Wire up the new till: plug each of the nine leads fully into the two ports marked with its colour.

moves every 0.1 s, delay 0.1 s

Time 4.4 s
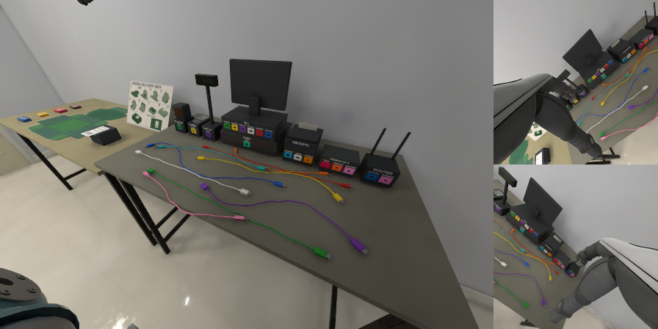C537 R531471296500600500543500590096t515488623i521606624m504606625e550476235 L425484335500600500457500410096t515512623i521394624m504394625e396487269 E526537

hold
R500497499e499498499 L500497499
R499491498e497492498 L499491498e497495502
R498483497e495485496 L499483497e496488503
R498476498501500500500e489481496 L498477498e497481502
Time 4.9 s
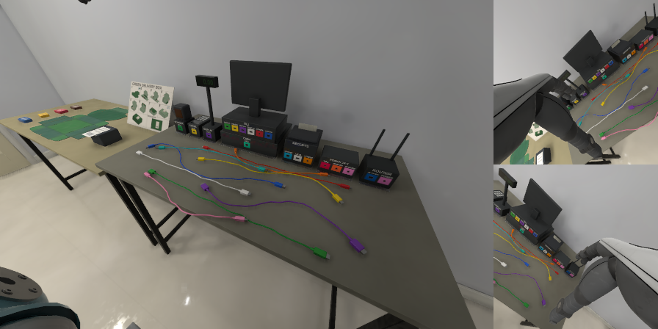C537 R531470296500600500543500590096t515488623i521606624m504606625e549477236 L425483336500600500457500410096t515512623i521394624m504394625e396489270 E526537

R499472499e471483498 L499473499501500500500e502476501
R500474500e465487499 L500474500e502476500
R500477501e476485498 L500477501e501477500
R500478501e489482497 L500478501e500477500
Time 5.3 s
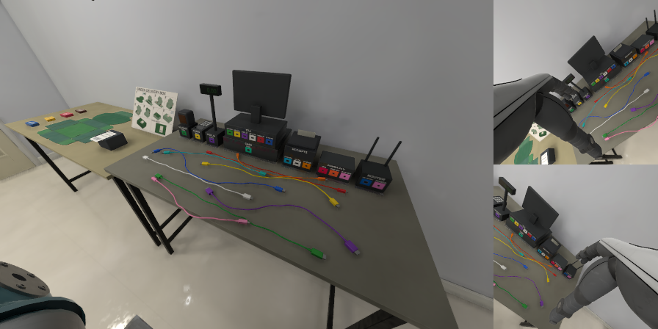C537 R533469300500600501543499590096t515488623i521606624m504606625e541479238 L427482339500600501457501410096t515512623i521394624m504394625e399489275 E526537

R501477501e496479496 L501478501e500477500
R501477501e499478496 L501478501e501477500
R500477500e499478496 L501479501e501477500
R498480498499500499500e498479496 L501483502499500500500e497480500
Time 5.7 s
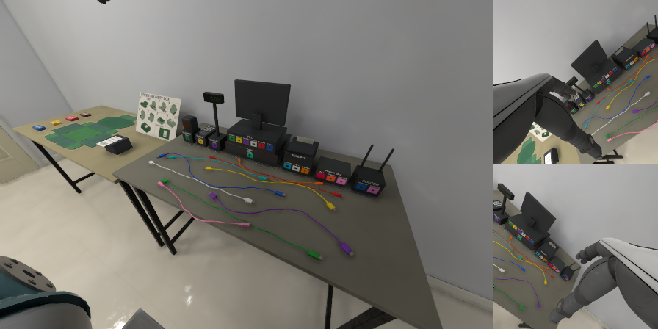C537 R535470303500600502543498590096t515488623i521606624m504606625e540481241 L429483343500600501456501410096t515512623i521394624m504394625e400489279 E526537

R498486497e498485497 L501491502e497488501
R499495499 L501498502e498497502
hold
hold
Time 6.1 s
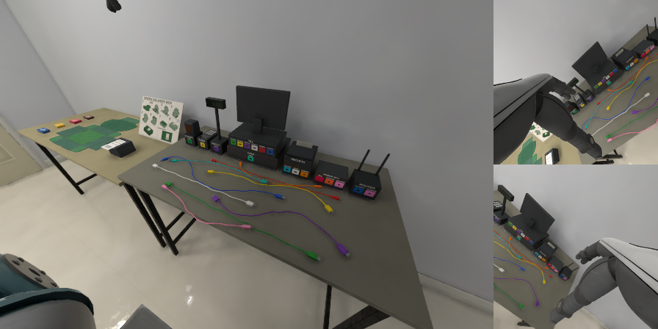C537 R535471305501600501543499590096t515488623i521606624m504606625e540480242 L430485346500600500456500410096t515512623i521394624m504394625e400489281 E526537

hold
hold
L499500500
L498502501500501500500
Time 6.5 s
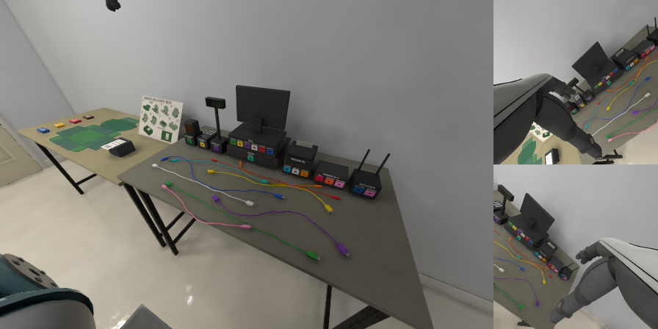C537 R535471304501600501543499590096t515488623i521606624m504606625e540480242 L430485346500600500456500410096t515512623i521394624m504394625e400489281 E526537

L494506501500504501500
L490511501501507503500
L487516502501510503500e489510499
L485521503501514504500e487513499
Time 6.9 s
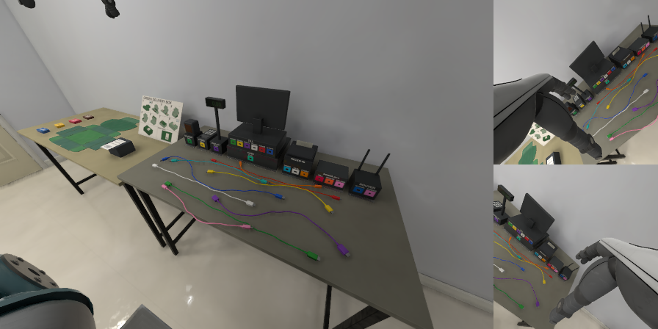C537 R535471304501600501543499590096t515488623i521606624m504606625e540480242 L427488346497600501450499413096t515512623i521394624m504394625e398491282 E526537

L483526504502517504500e485518501
L482532504502520505500e482523502
L483538505503524505500e481526503
L486542506504528504500e481530504
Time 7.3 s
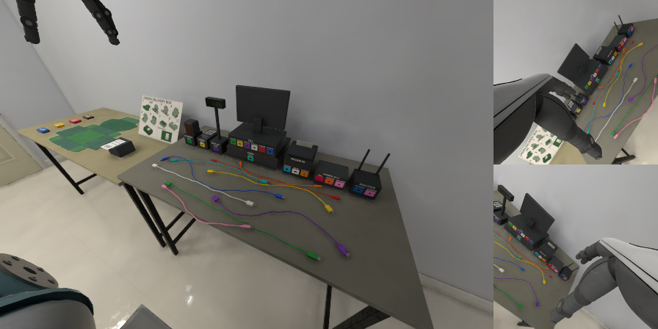C537 R535471304501600501543499590096t515488623i521606624m504606625e540480242 L420500348491600505429497430096t515512623i521394624m504394625e392499282 E526537

L491546507506531504500e482534506
L498550507508534503500e484538508
L505552507509537502500e486541509
L513553506512540500500e490543511
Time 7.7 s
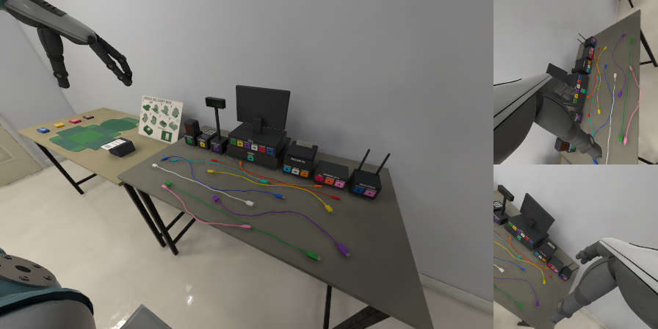C537 R535471304501600501543499590096t515488623i521606624m504606625e540480242 L417521351492598519405498470096t515512623i521394624m504394625e384513284 E526537

L523552505515542498500e493545512
L534550503517544496500e498545514
L543546500519545494500
R500500500 L552542496522545491500e507545518
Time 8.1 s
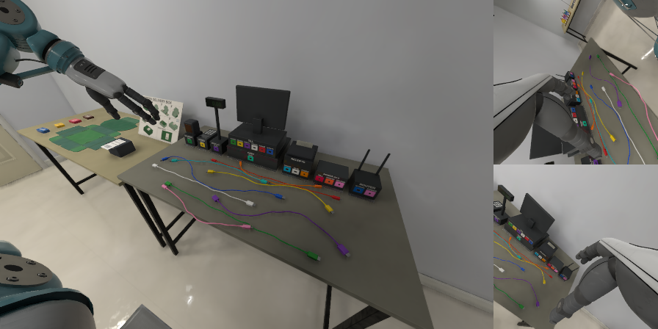C537 R535471304501600501543499590096t515488623i521606624m504606625e540480242 L429542354515591539405501532096t515512623i521394624m504394625e381532289 E526537

L563540492523544488500
L569546493515533490500
L559555500498509499500
L537555508484486508500
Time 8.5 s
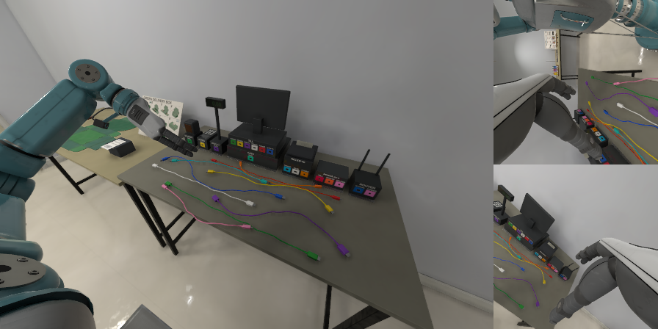C537 R535471304501600501543499590096t515488623i521606624m504606625e540480242 L457561352549576543435499576096t515512623i521394624m504394625e386553298 E526537

L518548510480474511500
L509541509481472511500
L506537508483473510500e504504503
L506532507485476508500e503502503
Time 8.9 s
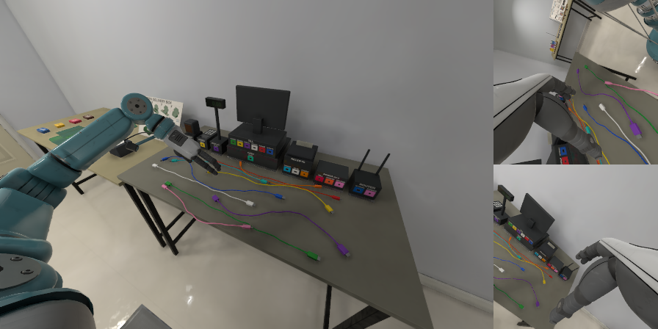C537 R535471304501600501543499590096t515488623i521606624m504606625e540480242 L465582355523592532413505549096t515512623i521394624m504394625e392561303 E526537

L506528505488478506500
L505523504490481505500
L505520503492485504500
L504516502494488503500
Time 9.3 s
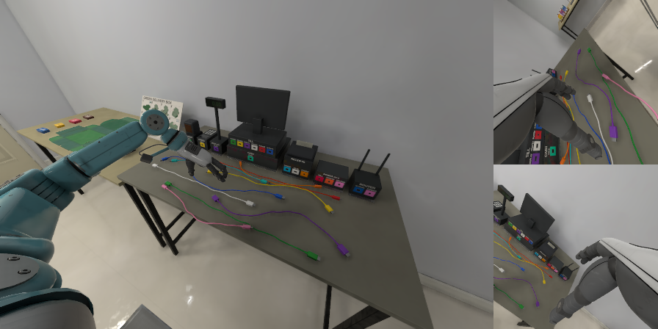C537 R535471304501600501543499590096t515488623i521606624m504606625e540480242 L467593357507598520402502520096t515512623i521394624m504394625e394562304 E526537

L504512501496491502500e501500501
L502507501498494502500e500498501
L501503501499497501500
hold
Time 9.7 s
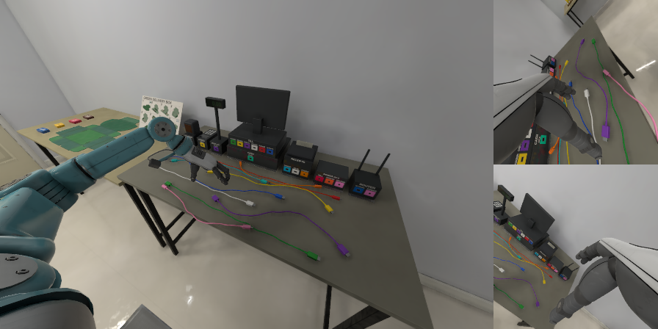C537 R535471304501600501543499590096t515488623i521606624m504606625e540480242 L468598357501599515400500508096t515512623i521394624m504394625e395563305 E526537

hold
hold
R500500501
R498502505501500502500
R495505510501499505500e506502504
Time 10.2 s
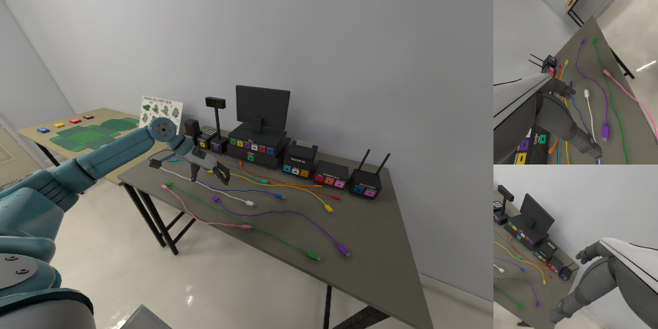C537 R535471305500600501543499590096t515488623i521606624m504606625e540480242 L468598357501599515400500508096t515512623i521394624m504394625e395563305 E526537

R492508516501497508500e510503506
R490511522502496512500e513504509
R485514527502496516500e516506511
R481516529502496520500e520507514
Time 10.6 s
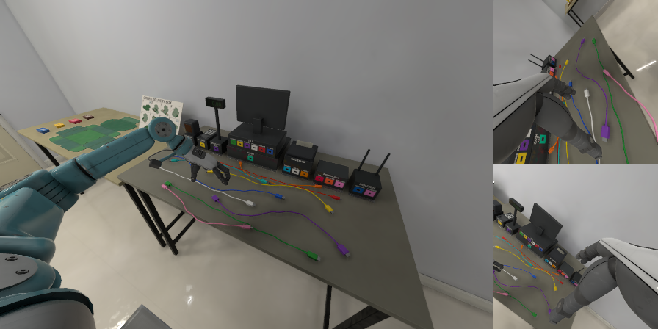C537 R530474312486599503539503592096t515488623i521606624m504606625e544481244 L468598357501599515400500508096t515512623i521394624m504394625e395563305 E526537

R476516530501496525500e523510516
R471516529499496530500e527513518
R468514526497497535500e530516519
R467511522494498540500e533520520
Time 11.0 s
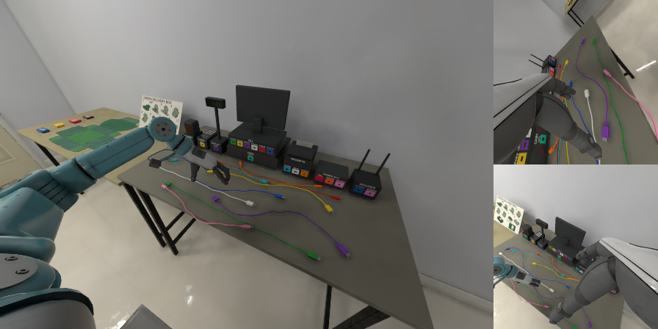C537 R518481325450586501530517594096t515488623i521606624m504606625e553485251 L468598357501599515400500508096t515512623i521394624m504394625e395563305 E526537

R467506518489499545500e534525519
R469499514485501550500
R474492510481503552500
R480488507477503551500e533534515
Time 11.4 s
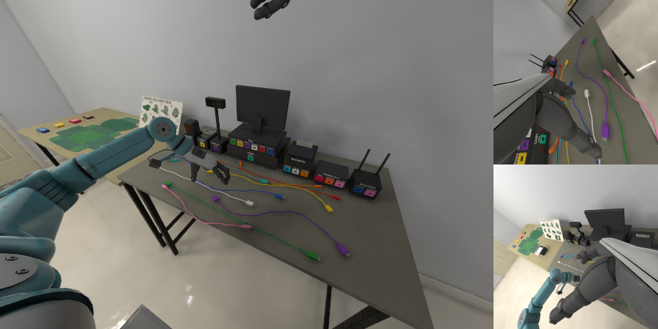C537 R502481331407535490508547588096t515488623i521606624m504606625e567495259 L468598357501599515400500508096t515512623i521394624m504394625e395563305 E526537

R485486505474503549500e529532511
R491487504470503547500e527533509
R498489504466502547500e525535508
R506494505462501547500e525536505
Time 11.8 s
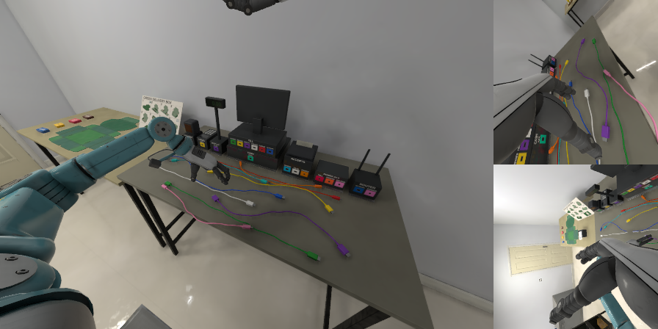C537 R497472333407462496468571563096t515488623i521606624m504606625e579509265 L468598357501599515400500508096t515512623i521394624m504394625e395563305 E526537

R514501507459499547500e524537504
R520509509456497547500e522538501
R525519511453496546500e520540500
R527529510451495545500
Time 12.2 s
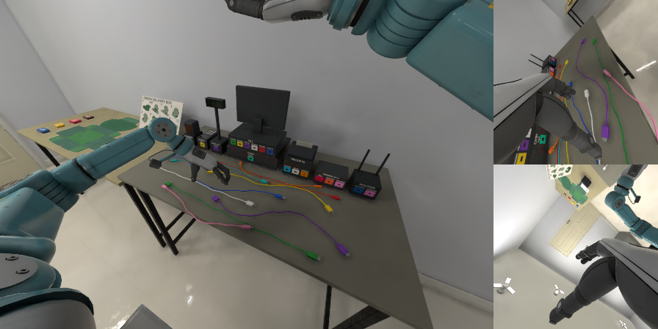C537 R505473338451420535420557518096t515488623i521606624m504606625e589525267 L468598357501599515400500508096t515512623i521394624m504394625e395564305 E526537

R527541510449494545500
R525550506449494544500
R522561501450495542500e515539490
R519568496450497541500e514536487
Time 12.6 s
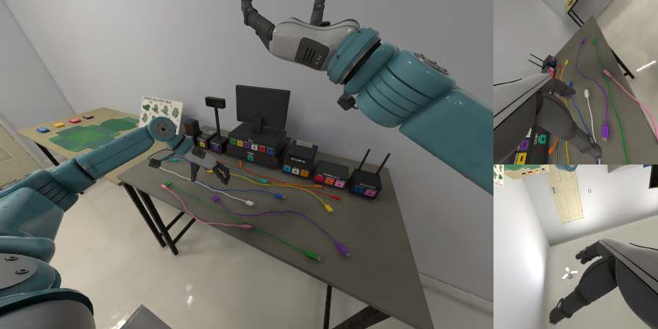C537 R518492343492449586401496488096t515488623i521606624m504606625e597542264 L468598357501599515400500508096t515512623i521394624m504394625e395563305 E526537

R517573493451499539500e511532487
R516578493451502536500e509529487
R517581495452507533500e507522489
R519581496453512530500e505515491
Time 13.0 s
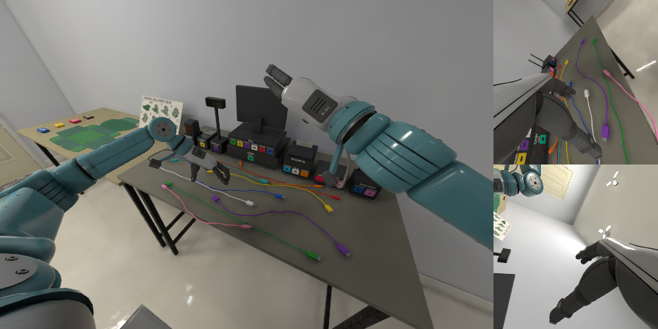C537 R525527341502519598420442513096t515488623i521606624m504606625e602557259 L468598357501599515400500508096t515512623i521394624m504394625e395563305 E526537

R521580496456516526500e504511493
R522576493459519523500e502508495
R522570488462522519500e502506496
R521563483466523516500e501505497
